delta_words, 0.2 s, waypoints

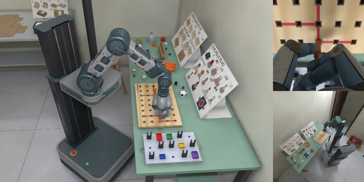R 141 968 890, 0 100 0, 75 0 -66, 8, tips 0 -14 158, -15 0 130, 0 13 159, 23 0 97. Base. Camera 1042, 0 66 75, 100 -1 0

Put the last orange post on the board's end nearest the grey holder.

R down 6 away 1 close 8t500504498i498500498m500494498r501500502 B500500500
